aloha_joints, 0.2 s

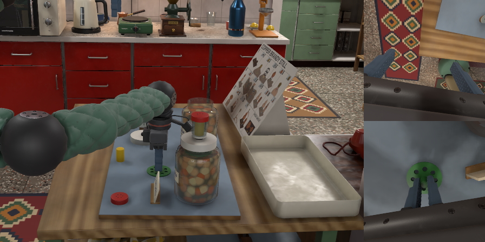R joints 89 18 -96 87 -91 84 -110, 813 83 35, 0 0 -100, 0 -100 0, 13. L joints 158 79 -136 97 103 -109 15, 618 683 377, 0 0 -100, 0 -100 0, 110. Torso joints 562. Camera 862 -1163 661, 1 93 -36, 100 0 4
[2.754, 1.374, -2.382, 1.694, 1.801, -1.896, 0.270, 1.00, 1.559, 0.313, -1.669, 1.527, -1.586, 1.462, -1.926, 0.12, 0.562]

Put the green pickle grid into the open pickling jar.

[2.754, 1.374, -2.382, 1.694, 1.801, -1.897, 0.270, 1.00, 1.578, 0.313, -1.657, 1.528, -1.569, 1.481, -1.926, 0.00, 0.562]
